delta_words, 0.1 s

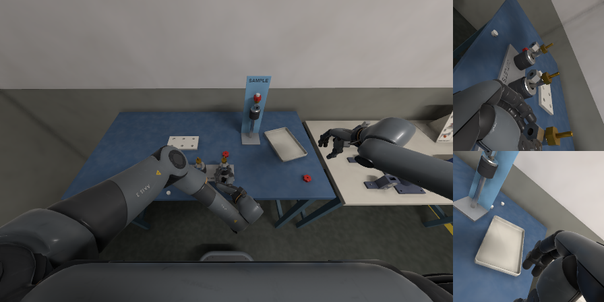R 400 474 376, -1 100 0, 0 0 100, 43, tips 16 17 123, 26 77 124, 6 76 124, -13 40 67. L -11 607 367, 0 0 100, 91 -41 0, 20, tips 17 -28 123, 25 -66 125, 6 -64 124, -14 -42 57. Base. Head 0 52. Camera 696, 0 79 62, 100 0 0

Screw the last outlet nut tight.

R right 0 open 1t500499500i500500500r500500499 L up 1 near 1 tipaway 0 open 2t500500500i500498500m500498500r500501501 B500500500
